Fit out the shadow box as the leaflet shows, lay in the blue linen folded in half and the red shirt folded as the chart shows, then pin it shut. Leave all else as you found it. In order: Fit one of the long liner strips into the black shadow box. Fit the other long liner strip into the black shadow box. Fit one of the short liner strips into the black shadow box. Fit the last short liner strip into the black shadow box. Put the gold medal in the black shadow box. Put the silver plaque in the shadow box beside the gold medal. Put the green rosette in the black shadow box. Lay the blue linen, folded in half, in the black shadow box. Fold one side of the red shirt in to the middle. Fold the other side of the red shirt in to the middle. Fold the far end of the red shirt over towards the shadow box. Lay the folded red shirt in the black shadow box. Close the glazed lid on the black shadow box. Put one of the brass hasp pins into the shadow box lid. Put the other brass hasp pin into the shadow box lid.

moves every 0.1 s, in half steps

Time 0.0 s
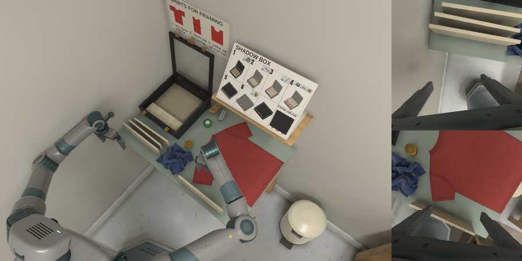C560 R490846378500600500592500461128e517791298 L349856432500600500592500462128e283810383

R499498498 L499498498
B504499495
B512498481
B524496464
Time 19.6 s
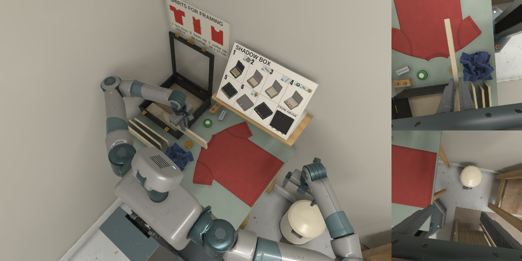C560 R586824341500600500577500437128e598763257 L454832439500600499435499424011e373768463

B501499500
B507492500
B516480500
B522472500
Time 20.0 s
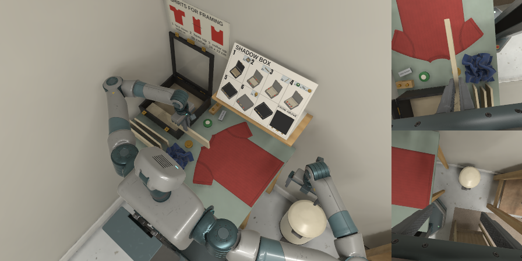C560 R591823342501600500577500437128e603763258 L459832439501600499435500424011e377768463

B522473499
B515482499
hold
hold
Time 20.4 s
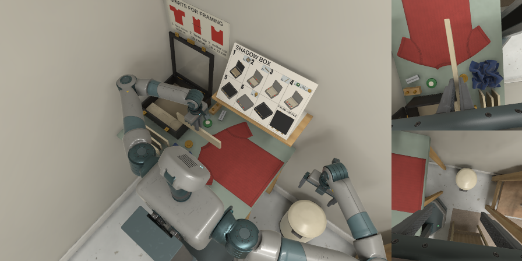C560 R603825341499600500577501436128e614763257 L472832438499600499435499424011e389768463

hold
hold
hold
hold
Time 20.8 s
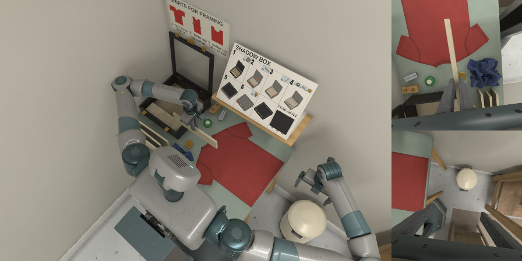C560 R600824341500600500577500437128e613763257 L469832439501600499435499424011e387768463

hold
hold
hold
hold
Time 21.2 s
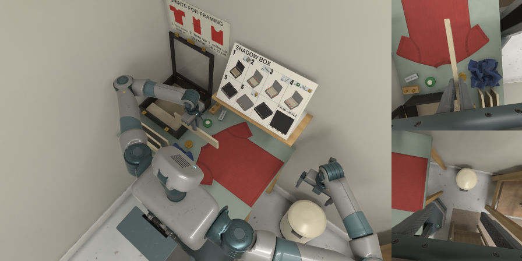C560 R601824341500600500577500437128e613763257 L469832439500600499435500424011e388768463

hold
hold
L470498518
L439496536
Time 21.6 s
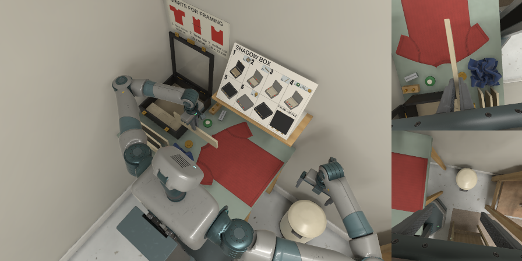C560 R601825341500600500577500437128e613763257 L467832440500600499435499424011e386767463

L412494550
L405494555
L406494557
L410494556503500501500
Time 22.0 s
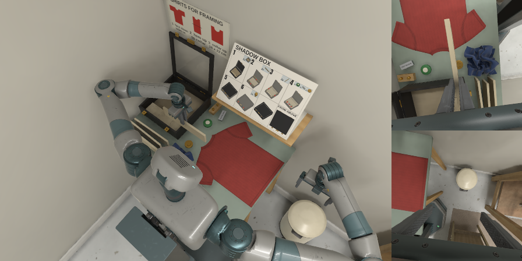C560 R601824341500600500577500437128e613763257 L451831450501600499435499424011e368765456

L412496555
L412496555
L410496556
L409494554
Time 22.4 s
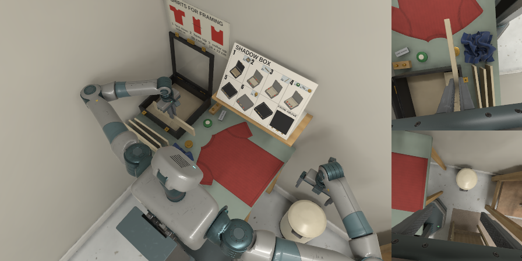C560 R601824341500600500577500437128e613763257 L436831460500600499435500424011e353761447

L409494554
L409494554
L409494554
L409494554
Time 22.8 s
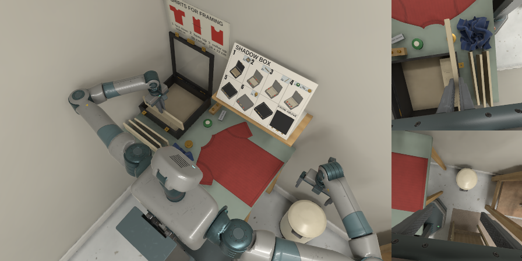C560 R601824341500600500577500437128e613763257 L420830470500600499435500424011e343758438

L410494556
L412496555
L412496555
L415496552
